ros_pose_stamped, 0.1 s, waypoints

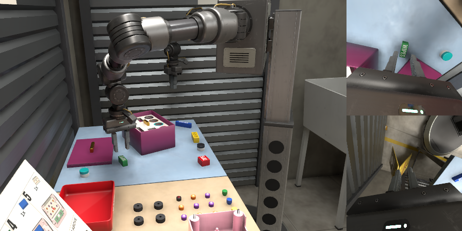R 461 -280 132, 0 0 -100, -84 54 0, 19. L 434 418 71, 0 0 -100, 67 74 0, 33. Base. Camera -83 1327 553, 30 -89 -33, -95 -31 -2
right_pose: {position: {x: 0.4611, y: -0.2804, z: 0.1325}, orientation: {x: -0.479, y: 0.878, z: -0.001, w: 0.000}}
right_gripper: {position: 0.0188}
left_pose: {position: {x: 0.4342, y: 0.4176, z: 0.0708}, orientation: {x: -0.359, y: -0.933, z: 0.000, w: 0.000}}
left_gripper: {position: 0.0335}
base: {forward: 0.0000, left: 0.0000, turn_left: 0.000}

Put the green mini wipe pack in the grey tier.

right_pose: {position: {x: 0.4606, y: -0.2807, z: 0.1326}, orientation: {x: -0.479, y: 0.878, z: 0.002, w: -0.002}}
left_pose: {position: {x: 0.4339, y: 0.4170, z: 0.0294}, orientation: {x: -0.362, y: -0.932, z: 0.002, w: 0.002}}
base: {forward: -0.0005, left: 0.0000, turn_left: -0.001}
